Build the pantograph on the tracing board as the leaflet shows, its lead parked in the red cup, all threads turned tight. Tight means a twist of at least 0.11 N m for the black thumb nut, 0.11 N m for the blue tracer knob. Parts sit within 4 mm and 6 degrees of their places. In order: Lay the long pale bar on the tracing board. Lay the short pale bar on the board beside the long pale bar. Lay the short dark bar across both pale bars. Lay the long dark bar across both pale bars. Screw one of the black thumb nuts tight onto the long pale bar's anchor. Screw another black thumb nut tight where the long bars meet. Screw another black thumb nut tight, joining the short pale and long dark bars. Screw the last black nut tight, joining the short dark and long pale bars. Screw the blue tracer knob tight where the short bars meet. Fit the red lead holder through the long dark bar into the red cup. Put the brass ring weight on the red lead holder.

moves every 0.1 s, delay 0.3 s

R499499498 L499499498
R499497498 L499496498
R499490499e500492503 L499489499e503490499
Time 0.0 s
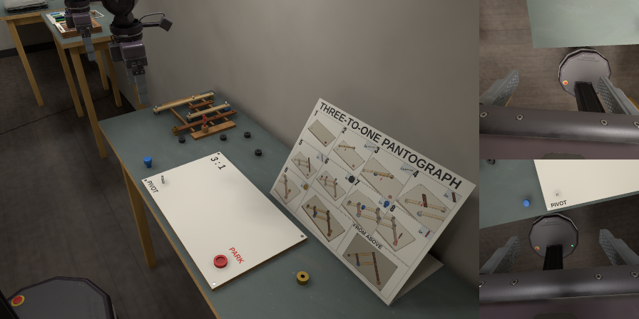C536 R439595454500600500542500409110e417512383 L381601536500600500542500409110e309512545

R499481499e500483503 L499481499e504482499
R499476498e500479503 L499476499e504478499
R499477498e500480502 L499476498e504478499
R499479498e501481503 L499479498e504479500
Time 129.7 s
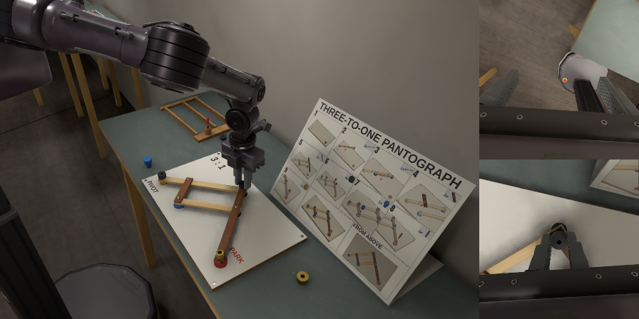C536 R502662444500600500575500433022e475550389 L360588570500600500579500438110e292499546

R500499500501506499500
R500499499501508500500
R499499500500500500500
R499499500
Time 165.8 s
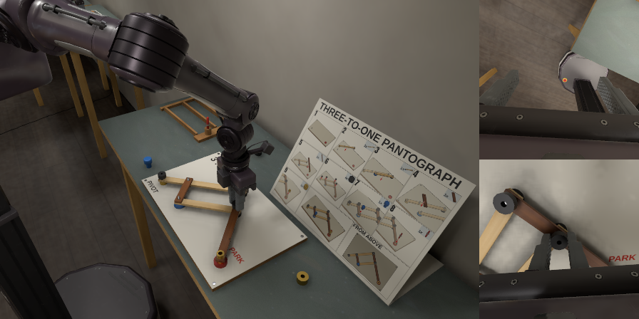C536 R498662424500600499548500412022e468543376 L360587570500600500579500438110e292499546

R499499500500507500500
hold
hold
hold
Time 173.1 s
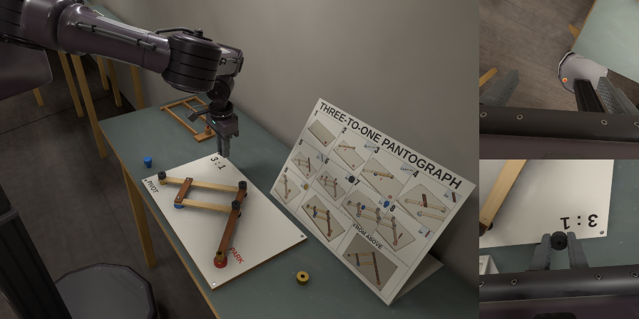C536 R484655470500600501437500577021e478556401 L360588570500600500579500438110e291499546

R468498475500463500500
R473502479500469501500
R479507483500476501500
R488510490500485500500
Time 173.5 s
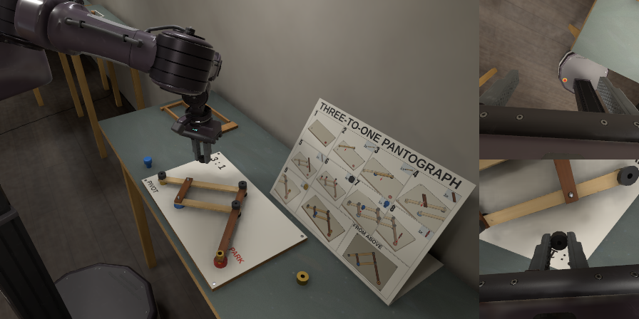C536 R468653458501600500403501524021e475552391 L360588570500600500579500438110e292499546

R495511495500494500500
R498509498
R499506499
hold
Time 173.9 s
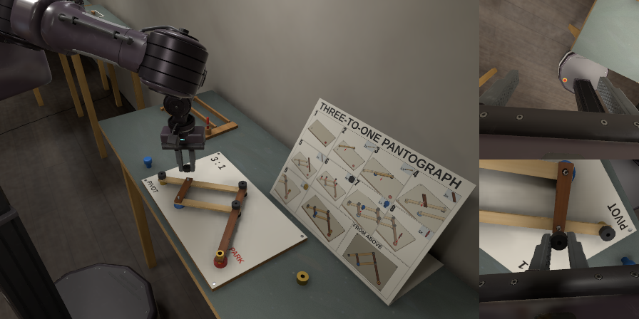C536 R463656453500600500400500500021e474552388 L360588570500600500579500438110e292499546

hold
R499499500
hold
hold
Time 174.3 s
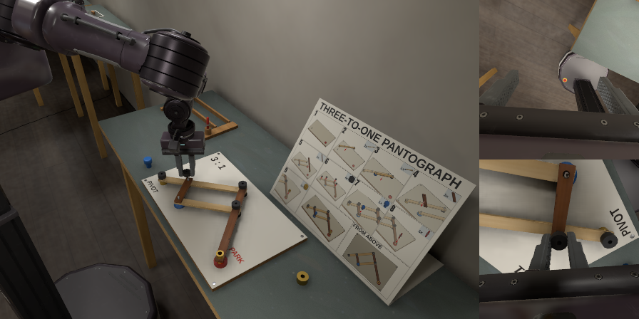C536 R462659453500600500400500500021e474553389 L360588570500600500579500438110e292499546

hold
hold
R500500500
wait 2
R499499500
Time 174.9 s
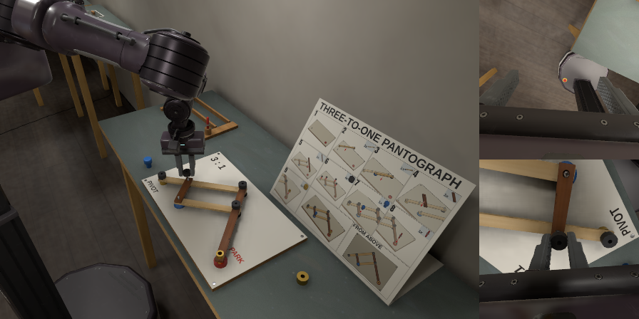C536 R463659453500600500400500500021e474553389 L360588570500600500579500438110e292499546

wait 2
R500499498
R500501498
R500503499
R500504499
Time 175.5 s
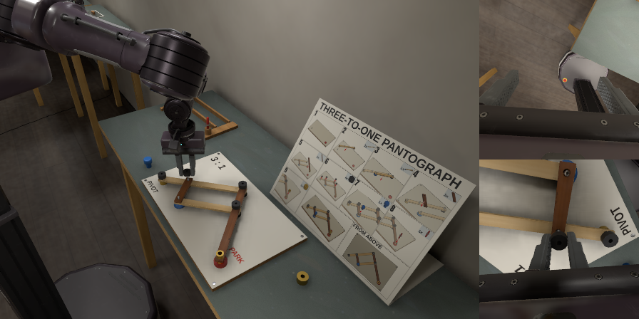C536 R463659453500600500400500500021e474553389 L360588570500600500579500438110e292499546

R499504499
R499504499
R499504500
R499503500
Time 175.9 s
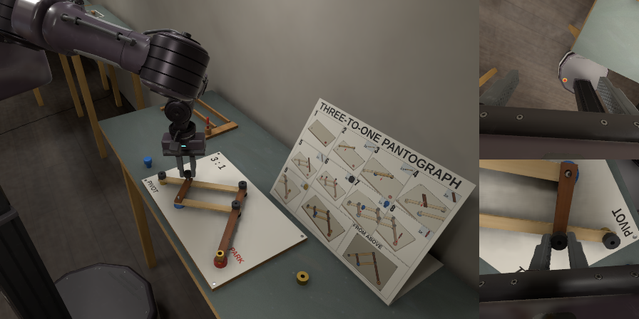C536 R463661453500600500400500500021e474553389 L360588570500600500579500438110e292499546

hold
hold
R500501500500522500500e502499503
R500501500500545500500
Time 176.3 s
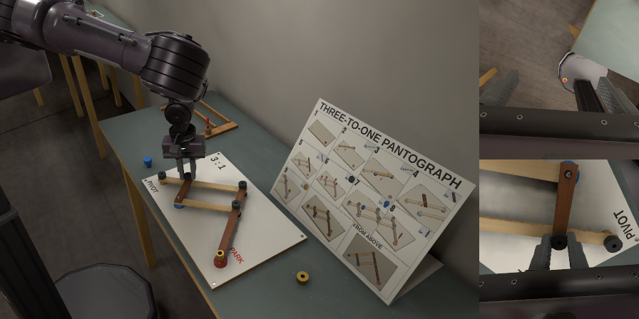C536 R463662453500600500400500500021e475554390 L360588570500600500579500438110e292499546

R500501499500553500500
R500501499501554499500
R500501499500554499500
R500501499500554500500
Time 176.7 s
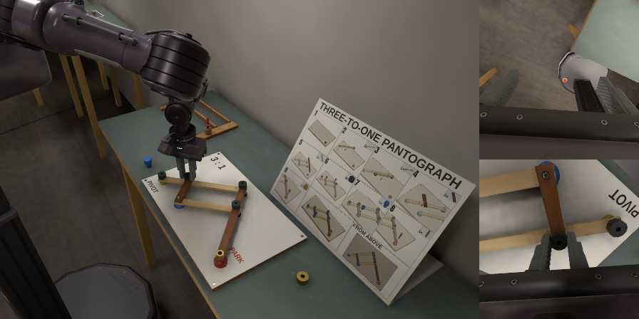C536 R463662453500600500419500558021e475554390 L360588570500600500579500438110e292499546

R500501499500554500500
R500501498500554500500
R500501498500554500500
R500501498500554500500e501498500
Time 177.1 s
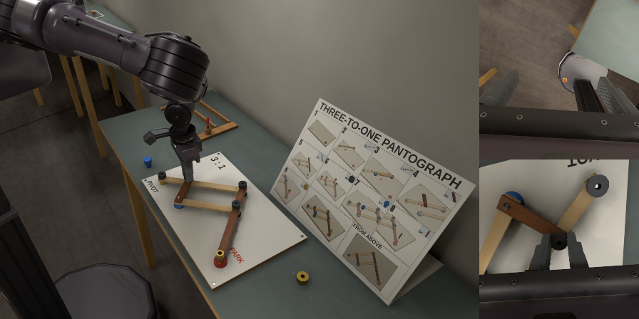C536 R463662453500600500486500599021e474555389 L360588570500600500579500438110e292499546

R500501498500554500500
R500501498500554500500
R500501498500554500500
R499501498500554500500
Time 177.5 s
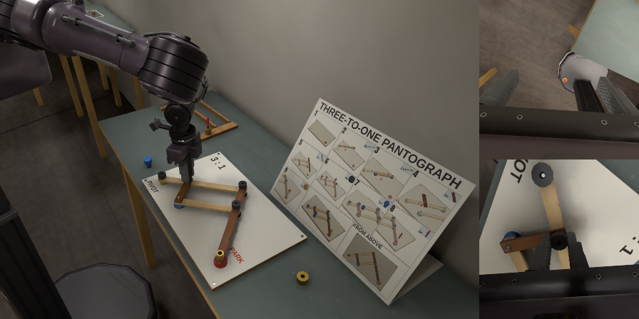C536 R463662452500600500554500584021e474554389 L360588570500600500579500438110e292499546

R499501498500553500500
R499501498500553500500
R499501498500554500500
R499501498500554500500
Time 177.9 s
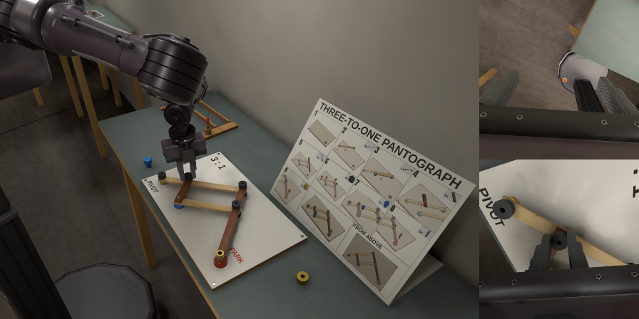C536 R463662452500600501600500510021e474555388 L360588570500600500579500438110e292499546

R498501499500554501500
R498501499500554501500
R498501499500553500500e502500504
R498501499500549500510
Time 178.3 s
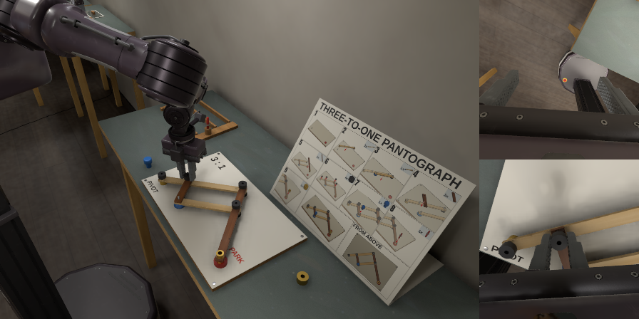C536 R463662452500600501582500442021e473556388 L360588570500600500579500438110e292499546

R498501499500531501500
R498501499500512500500
hold
hold
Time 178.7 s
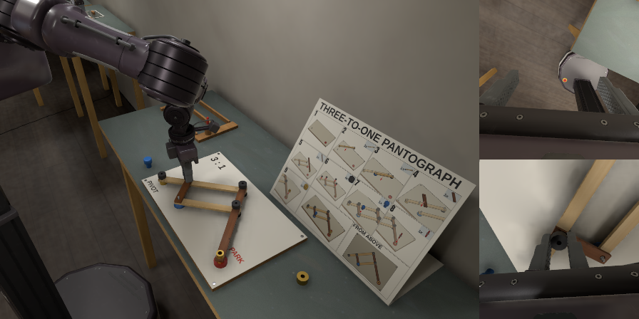C536 R463662452500600500527500404025e474555388 L360588570500600500579500438110e292499546

hold
R500499499500496500500
R500499499500478500500
R499499499500459500500
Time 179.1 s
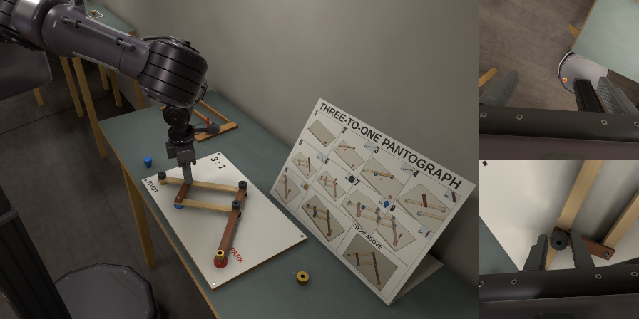C536 R463662452501600500527500404031e473556388 L360588570500600500579500438110e292499546

R499500500500450500500
R499500500500448500500
R499499500500448500500
R499499499500448500500
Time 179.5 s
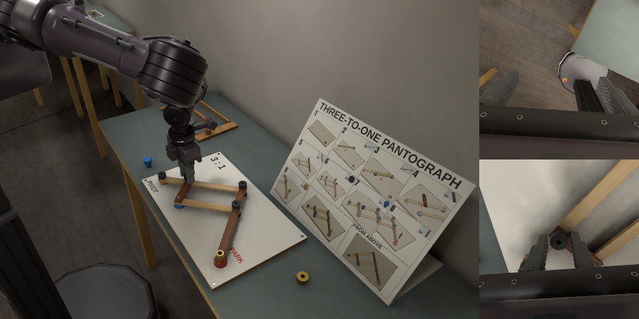C536 R463662452500600500578500437031e474556388 L360588570500600500579500438110e292499546

R500499499500448499500
R500499499500448499500
R499499499500448500500
R499499499500448500500
